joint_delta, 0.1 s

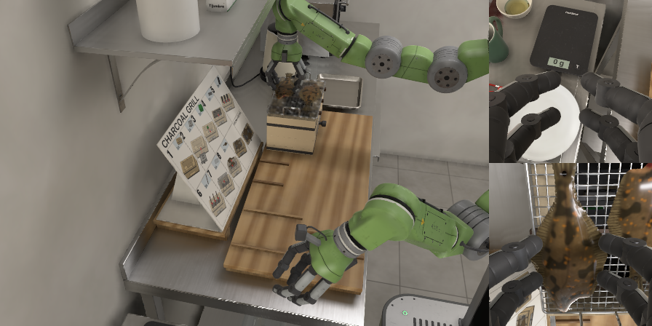R joints 7 52 30 37 74 -164 -113, 670 -266 1124, 0 -1 -100, -100 -1 0, 46, tips 19 -31 146, 18 32 146, -18 32 146, -18 -34 146. L joints 43 -8 73 67 58 -117 106, 532 501 1133, 63 14 -76, 21 -98 -1, 16, tips 18 16 147, 18 -16 147, -18 -16 147, -18 16 146. Torso joints 771. Base. Camera 459 1048 1866, 20 -75 -62, -97 -24 -2

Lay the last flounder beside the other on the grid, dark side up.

R500490485516476530478485t500506498i500488497m500487497r500514497 L500501495504500500500499i500500500m500500500r500500500 T501 B500500500
